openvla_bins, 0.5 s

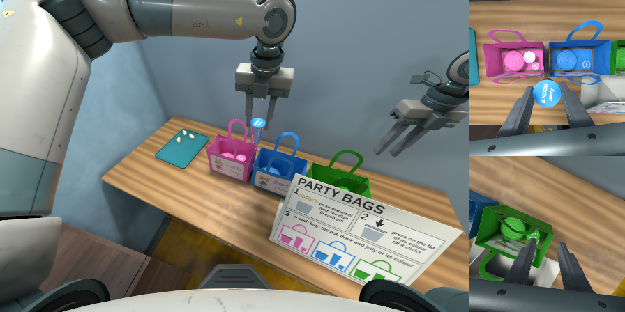R 497 -17 510, 0 66 75, 99 11 -9, 39. L 74 -101 488, 3 56 83, 96 22 -18, 46. Base. Head 0 49. Camera 663, 0 -66 -75

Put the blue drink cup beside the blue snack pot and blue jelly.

128 128 128 128 128 128 79 210 145 149 129 145 147 81 128 128 128 128 128
